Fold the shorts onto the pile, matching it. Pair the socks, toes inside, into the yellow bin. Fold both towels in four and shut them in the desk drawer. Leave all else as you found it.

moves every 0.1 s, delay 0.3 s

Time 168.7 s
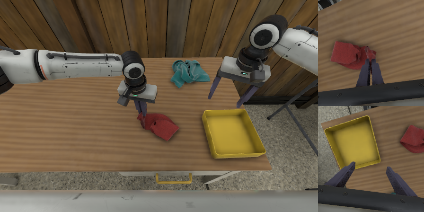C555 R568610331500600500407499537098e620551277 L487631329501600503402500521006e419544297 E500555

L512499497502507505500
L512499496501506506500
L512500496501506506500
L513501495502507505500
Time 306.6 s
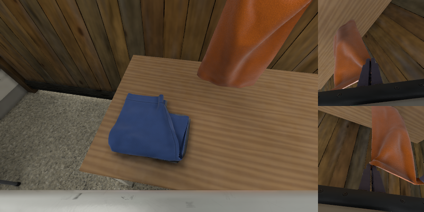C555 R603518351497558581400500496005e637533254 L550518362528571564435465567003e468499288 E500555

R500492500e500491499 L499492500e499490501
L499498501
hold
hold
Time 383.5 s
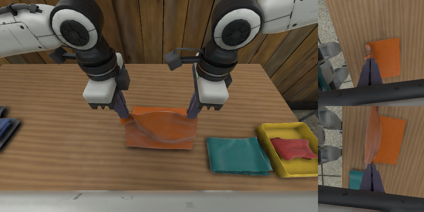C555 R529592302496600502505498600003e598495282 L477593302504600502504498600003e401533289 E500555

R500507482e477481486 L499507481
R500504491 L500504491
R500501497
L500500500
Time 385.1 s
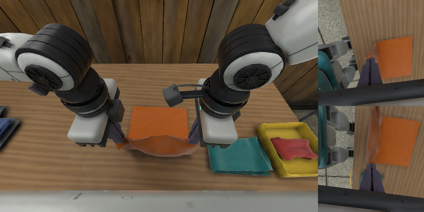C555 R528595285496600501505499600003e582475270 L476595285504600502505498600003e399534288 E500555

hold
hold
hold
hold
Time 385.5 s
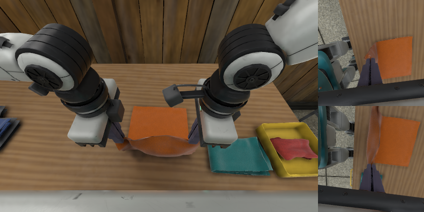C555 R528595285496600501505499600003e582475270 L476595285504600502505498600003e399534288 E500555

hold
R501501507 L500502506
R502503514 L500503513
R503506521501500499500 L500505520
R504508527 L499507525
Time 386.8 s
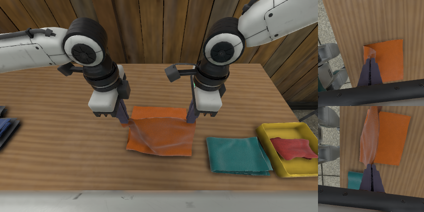C555 R530602306497600500505500600003e584486281 L476602305504600500505500600003e400539289 E500555

R500515525499500500500e502526516 L501515525498500499500
R500516525499500500500e507533517 L501516523498500500500
R501517524498500500500e508536516 L501517522498500500500
R502519523498500500500e505536514 L501519522498500500500
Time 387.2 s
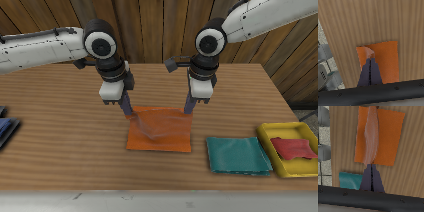C555 R530608318497600497505503600003e582494288 L476608317504600497505502600003e404541291 E500555

R502521521498500500500e499532512 L501520521498500500500
R500521520498500500500e497531510 L501521520498500500500
R500521520498500500500e495531509 L501522519498500500500
R501523518497500500500 L500523517498500500500
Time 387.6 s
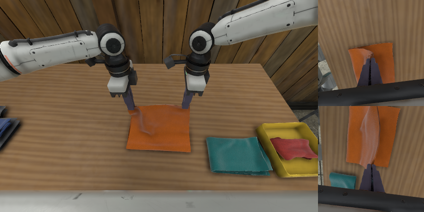C555 R530614327497600494504507600003e585510296 L477615326504600493505506600003e409544293 E500555

R501524517497500500500 L500523516497500500500
R500525516497500500500 L500525515497500500500
R500526515497500500500 L501525514497500500500
R500525513496500500500 L501525512497500500500
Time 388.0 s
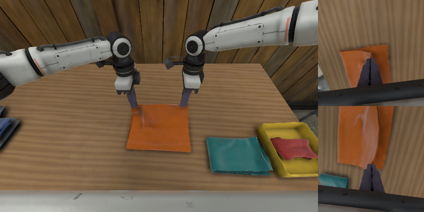C555 R531625337497599488504512599003e582524300 L477626335504599488505511599002e417549296 E500555

R500520510497500500500 L500520509498500500500
R500515506499500500500 L500515506498500500500
R500507503500500500500 L500507503
R500502501
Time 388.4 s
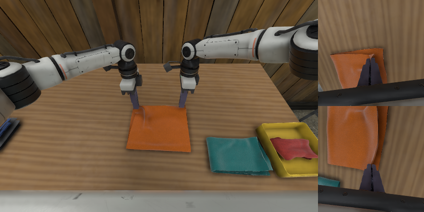C555 R531637344497598482504518598003e574537302 L477637341504598482505518598002e426555298 E500555

hold
hold
R500502501 L498502501
R501504502 L496504502
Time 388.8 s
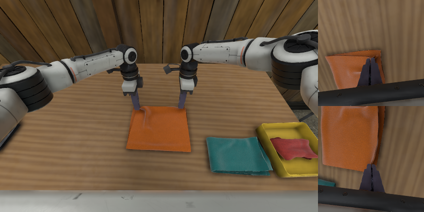C555 R531641346497598481504519598003e571542302 L477641343504598480505519598002e430557298 E500555

R500505502 L496506502
R500505501 L496505501
R500505501 L496505501
R500505501 L495505502
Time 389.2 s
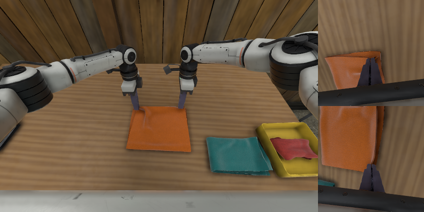C555 R531641346497598481505519598003e570543302 L476642344504598480505519598002e430557298 E500555

R501505502 L495505502
R501505502 L495504501
L496503501
hold
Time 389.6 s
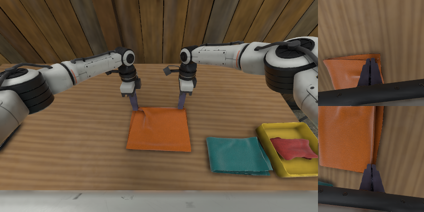C555 R531644347497598481504519598003e569545302 L475644344504598480505519598002e431559297 E500555

R502501500
hold
R502500500500500499510 L499500500500500501510
R503500500
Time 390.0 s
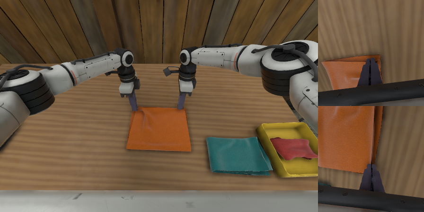C555 R530645347496598481504519598003e568546302 L474645345505598481505519598002e431559297 E500555

R503501501500499499522 L499500500500500501522
R503501502 L498500502
R500499503500500500505 L499499503500500500520
R500497504 L499497504
R501496504 L497496504
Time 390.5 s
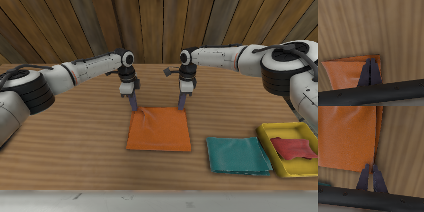C555 R531645347497598481504519598023e568546302 L474645345504598481505519598008e431559297 E500555

R502492504 L493492504
R504487504 L490487504
R507482502 L490481502
R508480499 L492480501e488487501
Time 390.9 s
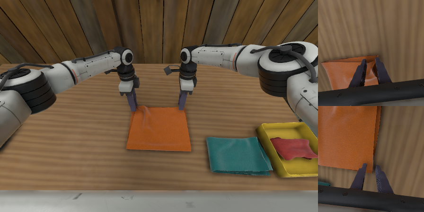C555 R532644349497598481504519598028e567547302 L473644346504598481505519598028e432559298 E500555

R505487499 L496487500
hold
R500500500
hold
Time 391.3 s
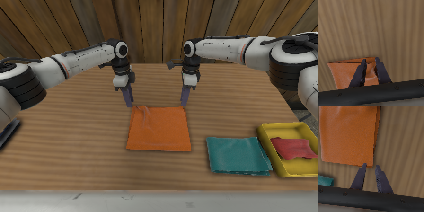C555 R534637350497598481504519598028e571542302 L469637347504598481505519598028e427554298 E500555

L501500499500500500503
R502498496501496500500 L504500498501500500500
R504496491502492500505 L509501496502500500509
R506494486504489500500 L515501493504500501500
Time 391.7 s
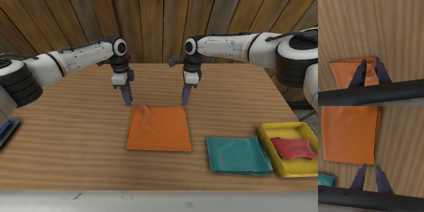C555 R535636349497598481504519598028e572541302 L468636347504598481505519598028e427553298 E500555

R508493482506486500509e524475496 L518501491505500501506
R508492479506484499500e523474494 L519501492505500501500
R507492479505483499500e523483493 L520501493505500501505
R506494480505483500500e523487492 L521501495505500501500
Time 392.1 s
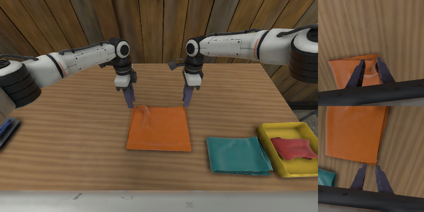C555 R536634346499599484494516599028e578536302 L472636345503599484505516599037e425554298 E500555

R506496479505484500500e522492492 L520503496505500501500
R505495480505484499500e522495491 L522504497504500500500
R505495480506484499503 L524506497502500500500
R505495480506484500500 L523508498502500500500
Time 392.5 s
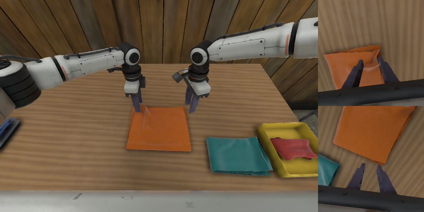C555 R539631337502600494469506595037e588527299 L481637343501600492505508600048e426554298 E500555

R504496479505483500500 L521509499503500501500
R502498478505483499500e516499492 L516510499
R501499477505484499500e517505492 L510510500502501500500
R498499475505484500500e513501493 L503512500
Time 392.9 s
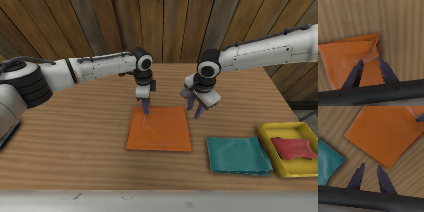C555 R542629328503600505446498584040e597523295 L491639341501600497504503600048e432555299 E500555

R495500474505485500500 L499513499
R495500478504488499500 L496511500
R496500484503491499500 L495508501
R496500490502495500500 L492504501
